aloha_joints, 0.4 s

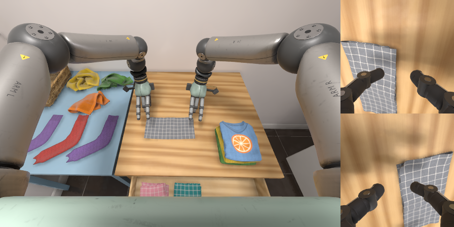R joints 99 14 -125 68 -64 37 -33, 576 -116 867, -27 14 -95, -96 2 27, 36, tips 0 -28 145, 23 103 129, 0 26 146, -23 101 131. L joints 99 12 -125 65 -67 39 -41, 578 116 870, -28 -12 -95, 96 -8 -27, 36, tips 0 28 145, 23 -103 129, 0 -26 146, -23 -102 129. Torso joints 728. Base. Head 0 54. Camera 130 0 1444, 58 0 -82, 0 -100 0
[1.721, 0.210, -2.187, 1.128, -1.166, 0.674, -0.709, 0.28, 0.000, 0.028, 0.145, 0.023, -0.103, 0.129, 0.000, -0.026, 0.146, -0.023, -0.102, 0.129, 1.724, 0.248, -2.180, 1.180, -1.121, 0.649, -0.577, 0.28, 0.000, -0.028, 0.145, 0.023, 0.103, 0.129, 0.000, 0.026, 0.146, -0.023, 0.101, 0.131, 0.728, 0.000, 0.000, 0.000, 0.001, 0.950]

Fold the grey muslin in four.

[1.778, 0.313, -2.115, 1.356, -1.130, 0.530, -0.661, 0.29, 0.000, 0.028, 0.145, 0.023, -0.102, 0.130, 0.000, -0.027, 0.146, -0.023, -0.102, 0.129, 1.760, 0.403, -2.059, 1.460, -1.097, 0.444, -0.358, 0.29, 0.000, -0.028, 0.145, 0.023, 0.102, 0.129, 0.000, 0.027, 0.146, -0.023, 0.103, 0.129, 0.728, 0.000, 0.000, 0.000, 0.003, 0.950]
